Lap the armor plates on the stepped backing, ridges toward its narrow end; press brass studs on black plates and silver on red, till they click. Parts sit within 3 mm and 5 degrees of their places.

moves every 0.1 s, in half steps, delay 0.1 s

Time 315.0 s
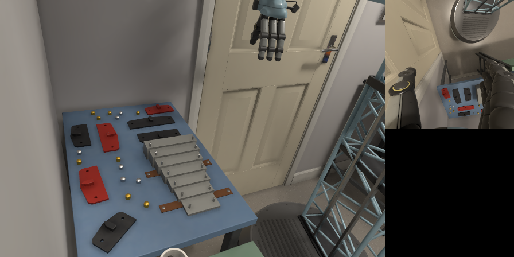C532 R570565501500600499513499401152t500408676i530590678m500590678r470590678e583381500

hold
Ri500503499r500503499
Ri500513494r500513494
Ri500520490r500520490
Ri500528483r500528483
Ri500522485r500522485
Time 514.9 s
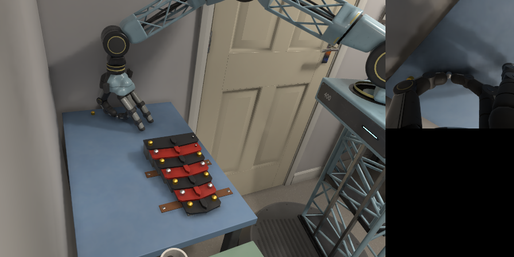C532 R445635469500600500593500464007t500483658i530618663m500512660r470617663e543511496

R515426492500496500500i500495504r500492505
R530420482500490500500t500506497i500494504m500492496r500492505
R547426469500486498500i500494504m500490495r500492505
R569450454500480498500
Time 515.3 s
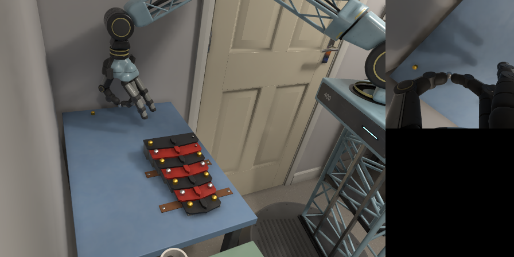C532 R450620466499600500595501469006t500483658i530610668m500513660r470609668e548501497

R588474444500474498500t500507496i500495503m500489494r500493504
R602492438500472498500t500508496i500494503m500488494r500493504e540448512
R605498432498472498500i500494503m500488493r500492504
R607502431498470498500i500494503r500494503
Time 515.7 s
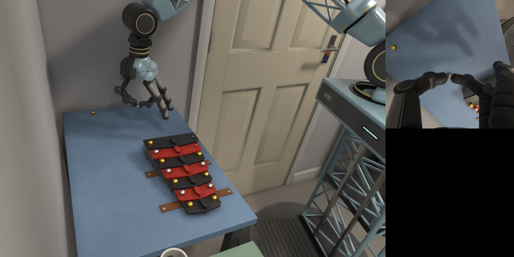C532 R469615454499600500599501487006t500483658i530603672m500512660r470601673e557487498

R607500431500470498500i500494503r500495502
R607500431500470498500
R607500431500472498500t500508495i500495502r500498501e523466491
R605500434500472498500
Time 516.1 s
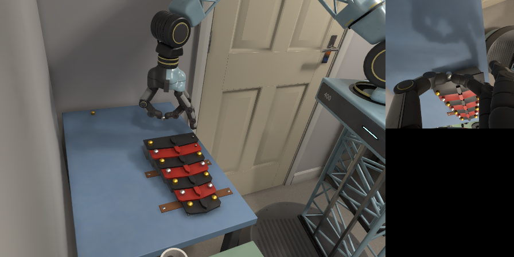C532 R492615439499600500600501509006t500483658i530597675m500512660r470595676e564476497

R599502434500472498500
R586508444498474498500
R569512454498480496500
R547514470500486496500
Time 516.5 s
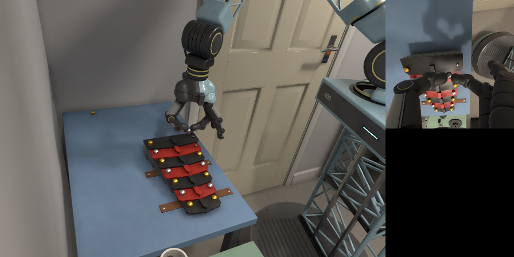C532 R512616426499600500596501529006t500483658i530595676m500512660r470595676e567469493

R526516481500492498500
R511512493
R504506500
hold
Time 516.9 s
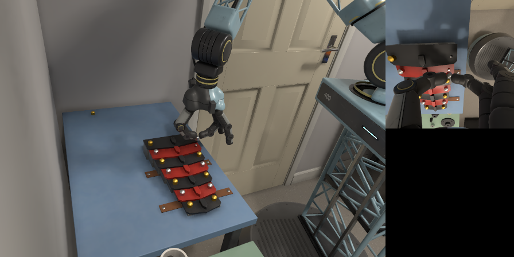C532 R517618422500600500594500533006t500483658i530595676m500512660r470595676e566469490

hold
R500500500500498500500
hold
hold
R500506498
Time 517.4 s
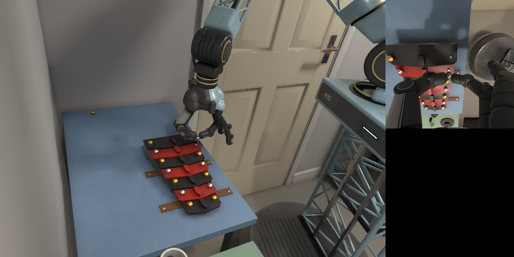C532 R517618422500600500594500534006t500483658i530595676m500512660r470595676e566469491

R498512498
R498516498
R500518500
R500516500
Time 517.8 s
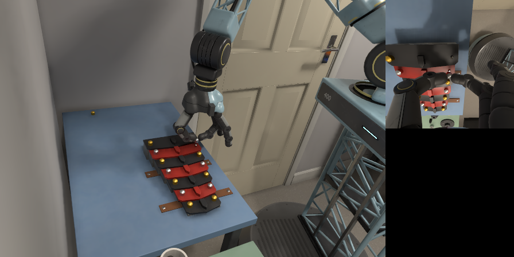C532 R516621422500600500594500534006t500483658i530595676m500512660r470595676e564471490

R500512500
R500510500
R502510500
R500506500
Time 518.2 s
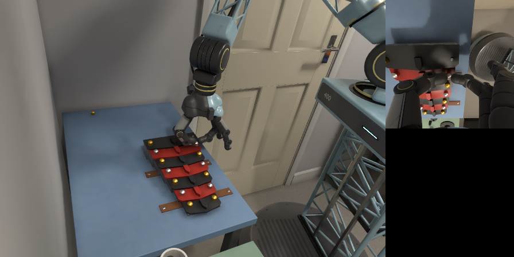C532 R517624422500600500594500534006t500483658i530595676m500512660r470595676e563472490

hold
hold
hold
R500500500t500513492i500503499m500481489r500503499
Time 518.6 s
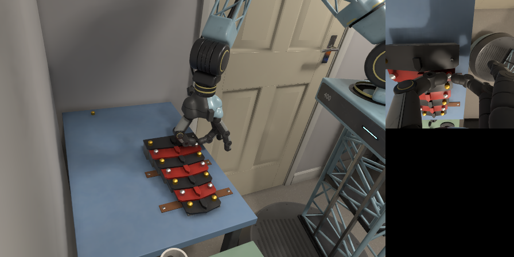C532 R517624422500600500594500534006t500483658i530595676m500512660r470595676e562473490

R500502500t500518488m500473482e499506506
R500508500t500519487i500501499m500472480r500501500
R500514500i500499500m500471480r500499501
R500520500i500498501r500498501
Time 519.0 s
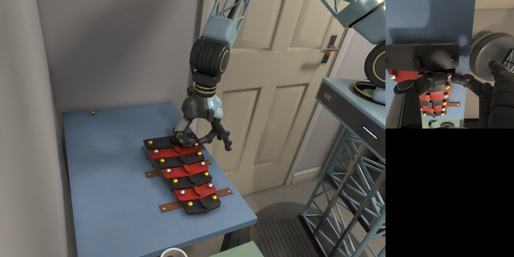C532 R517625422500600500594500534006t500483658i530596675m500513660r470597675e562473490

R500524500t500519488m500470480r500498501
R500526500
R500522500
R502512500
R502504500
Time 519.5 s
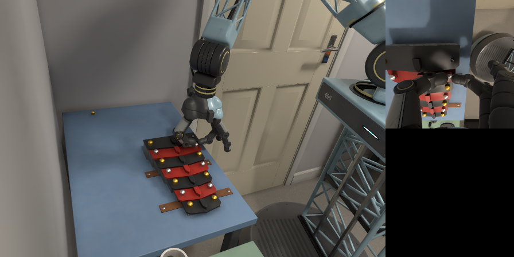C532 R516625422500600500594500534007t500484657i530595676m500514659r470595676e562474490

R502500500
R500496500
R500496498
hold
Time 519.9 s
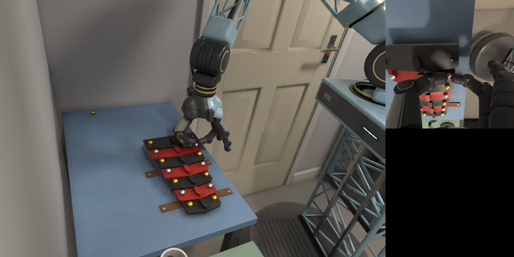C532 R517625422500600500594500534006t500484659i530595676m500513661r470595676e562473490

hold
Rt500510494m500484490
R500500500t500500499m500499500
Rt500499500m500501500
R500496500t500499500
R500486498t500498500m500502500
R500474500t500497500i500507497m500503500r500507497
R496466502500504500500t500495499i500517491m500506499r500517491
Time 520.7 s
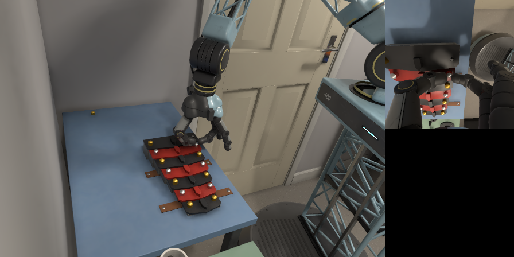C532 R517623422500600500594500534007t500483659i530595676m500514661r470595676e563472490

R489466505498510500500t500493499i500519489m500508499r500521487
R474478515496520498500i500516489m500507499r500517488
R457492525494532497500i500513490r500510492e503516526
R437500533492546497500i500510492r500508493e498526532
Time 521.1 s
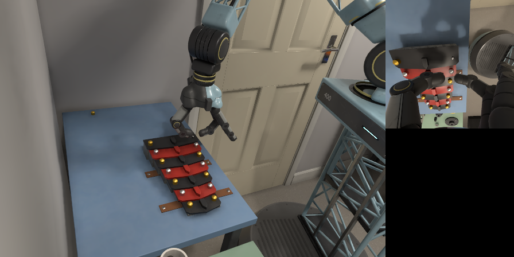C532 R514617424500600499596500527021t500477658i530613666m500521660r470614666e567469491

R422500543488556499500i500507494r500509492
R413500548486562502500r500509492
R409502551486564502500i500502498r500507494
R407502551486564504500r500503497
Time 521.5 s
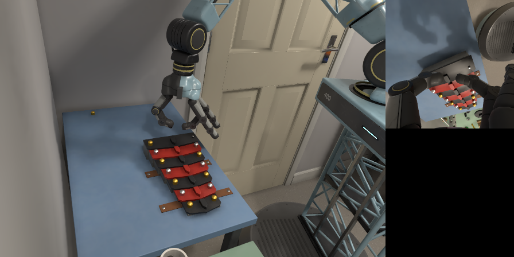C532 R498617432500600490599499487025t500475658i530623658m500523660r470619662e566475498

R407500551487564506500r500505496
R409500551489564507500
R407500551489564509500r500505496
R407498549491564511500r500504496
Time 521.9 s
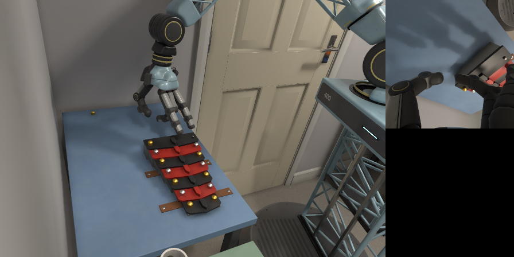C532 R478617443491598483582497442025t500475658i530624657m500523660r470621660e565479501

R409498549491564513500r500502498
R409500547494564515500
R407500547496564515500
R407498547496564515500
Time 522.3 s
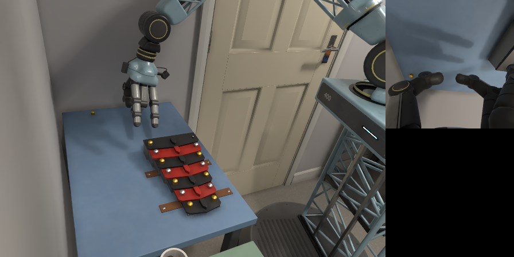C532 R458617454475596484545497411025t500475658i530624657m500523660r470625657e561480497

R409500547498564516500
R416510542500562516500
R419520535502558514500
R429532532503552512500
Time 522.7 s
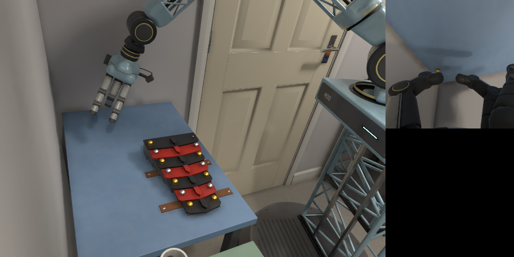C532 R438618465462592497499496400025t500475658i530624657m500523660r470625657e552480482

R439540529505546511500e445534404
R454540519505536509500e455534421
R471534511503522508500e465530438
R485522506502510504500e481518458
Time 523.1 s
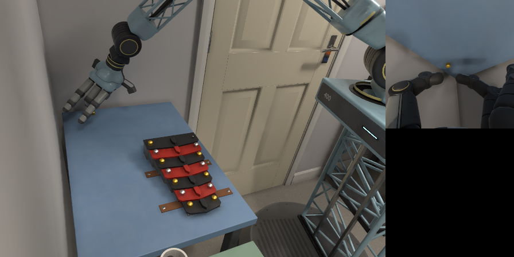C532 R425626472457590512466496406025t500475658i530624657m500523660r470625657e541487466

R496514500e489510477
Re497502488
R502500498502500502500
hold
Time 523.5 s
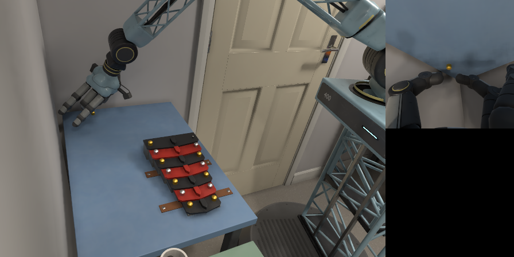C532 R423630473457589515461496408025t500475658i530624657m500523660r470625657e538490460

hold
hold
R496510502t500502500m500498500e495512511
R490518503500500498500t500502499i500499501m500497498r500499501e491520509
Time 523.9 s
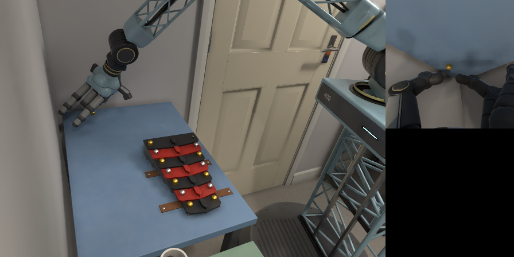C532 R423630473456589515461497408025t500475658i530624657m500523660r470625657e538489459

R491524505t500501500i500501500m500499500r500500499e488524503
R494524501t500501499i500500501m500498499r500499501e490520499
R498522500t500504499i500495505m500494498r500495504e492516497
R498516500t500501501i500499500m500499501r500501500e494510497
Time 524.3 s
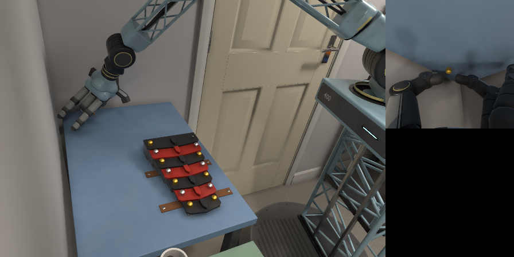C532 R421634473457589515461497408022t500476657i530625657m500521659r470624657e536494460

R500512500t500503501i500501499m500498501e496508498
R502506502t500504501m500497502e498504498
R502506502e498504496
Rt500504500m500495500e497502494
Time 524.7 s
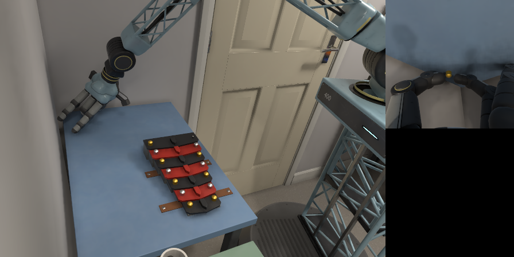C532 R421636473457589515461496408015t500479658i530623659m500518660r470625657e536495461

Rt500504500m500495500
Rt500504500m500495500
Rt500501500m500498500
Rt500501498i500500499m500496497r500498502
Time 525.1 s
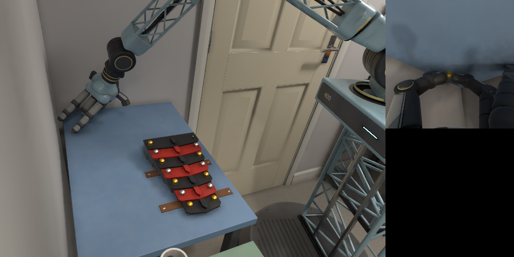C532 R421637473457589515461496408007t500483659i530624658m500513661r470625657e536495461

R500500500t500502497i500498502m500495496r500496504
R500490500t500504498i500496503m500494497r500495504
R502474500500500500500i500496504r500495504
R508446497500502500500i500495504m500493497r500495504
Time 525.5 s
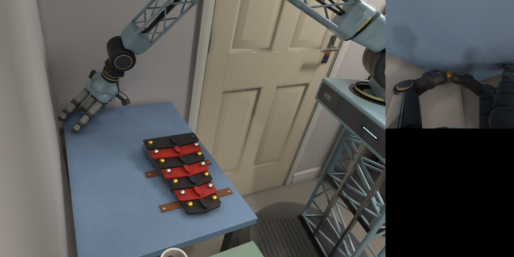C532 R421635473457589515461496408006t500483658i530620661m500512660r470620661e536495461

R515424494500508500500t500504498i500492506r500492506
R532420482500518500500i500492506r500492506e532430464
R549434474500528500500i500492506r500492506
R565458468502534498500t500505497i500492505m500492496r500492505
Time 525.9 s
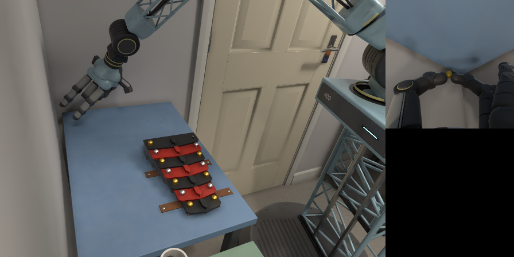C532 R426620471458589518453496412006t500483658i530612667m500512660r470612667e541483457

R574480463502538498500i500493504m500491495r500493505
R580494463502542498500t500507496m500489494r500495503
R584498460502544498500i500494503m500488493r500496502
R590498458502544498500i500494503r500499500
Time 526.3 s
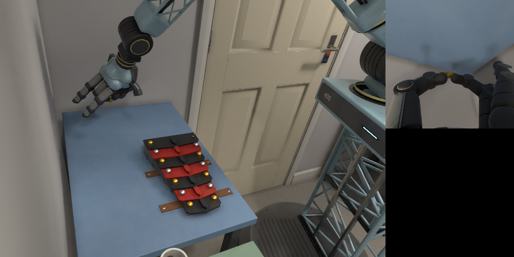C532 R442616464465589530430496429006t500483658i530604672m500512660r470605672e546472437

R597502455502548498500i500494503r500498501
R605502452502554498500i500495502r500496502
R613502447502556496500i500495502
R617502446502558496500
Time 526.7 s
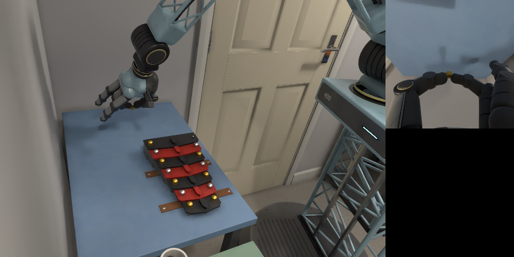C532 R464616454478589540409497459006t500483658i530597675m500512660r470601674e553467416

R619500448502558496500r500497501
R619502446502558496500
R617502446500558496500r500497501
R613502449500558496500r500497501
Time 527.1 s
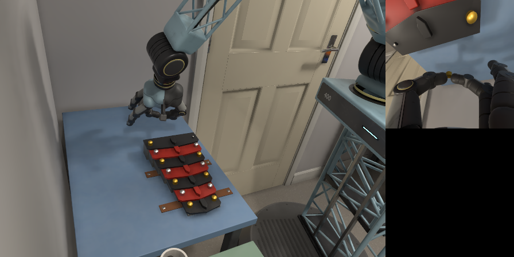C532 R489616443498589546400498499006t500483658i530595676m500512660r470597675e560463401

R602502456499554494500e518490482
R584504464499546494500e511492491
R561504473500534496500e507496495
R540504481500522498500
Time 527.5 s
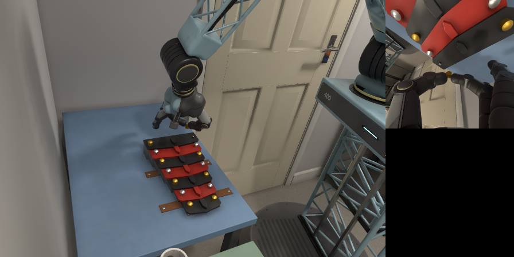C532 R510616434515589543406499535006t500483658i530595676m500512660r470595676e566460395

R521504490500512498500
R508504497500506498500m500489494
Rt500504498i500499501m500493496
Ri500501500m500494497r500501500
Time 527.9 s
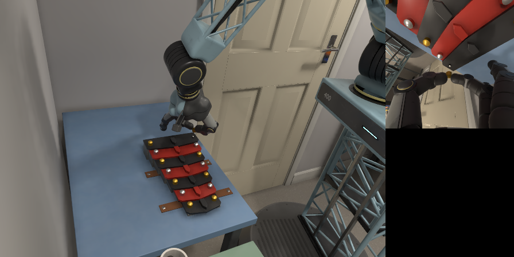C532 R514617432519589542409500542006t500483658i530595676m500512660r470595676e566460394

hold
Ri500502499r500502499
hold
hold
R498506502
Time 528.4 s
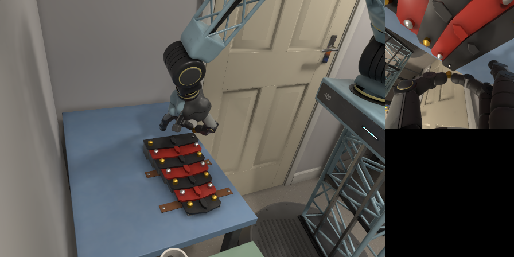C532 R514617432520589542409500542006t500483658i530597676m500512661r470596675e566460395

R498514502
R498518502
R498518502
R500514500
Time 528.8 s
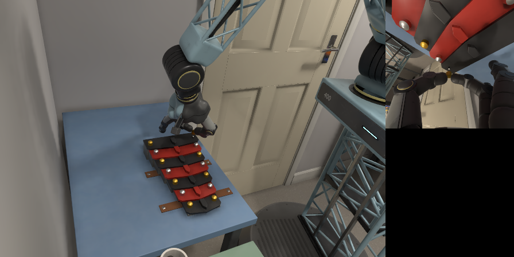C532 R513620432520589542409500542006t500483658i530597675m500512661r470597675e564462394

R500512500
R500510500
R500510500
hold
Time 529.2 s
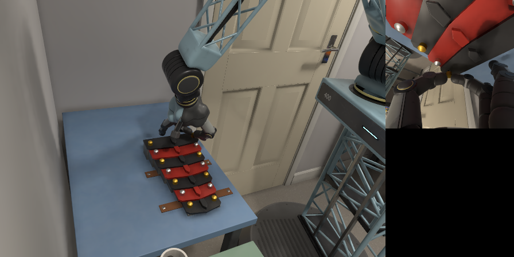C532 R513622432520589542409500542006t500483658i530597675m500512661r470597675e563464394

hold
hold
R500500502487500506500
R500500502475500511500
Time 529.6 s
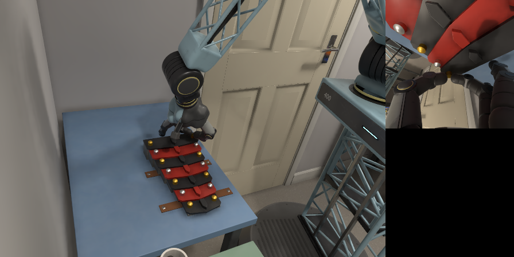C532 R513623432519589541409500542006t500483658i530597675m500512661r470597675e562464393

R503498506469500514500m500493496
R502498504469500514500i500499500m500492495r500499500
R502498504469500514500t500505497m500491495r500499501
R500498504469500514500t500506497i500499500m500490495r500499501e508472588
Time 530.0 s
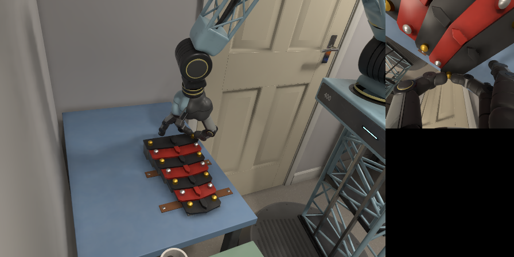C532 R513623432510597521409500542006t500483658i530596676m500512660r470596675e565456408

R500498504469500514500t500507496m500489493r500499501
R500500504471500513500i500499501m500488493e508482584
R500498504481500508500r500499500
hold
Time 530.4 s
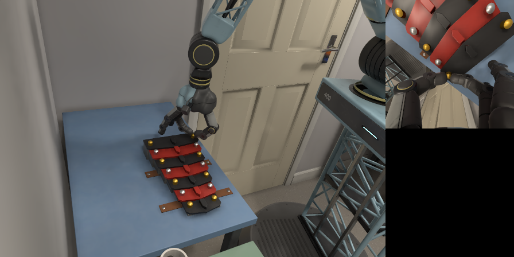C532 R513623432500600501409500542005t500483658i530595676m500511660r470595676e567451426

Rm500490494r500499500
Rt500504498i500499500m500494497
Ri500501499r500501499
R500502500t500507496i500504498m500490494r500504498
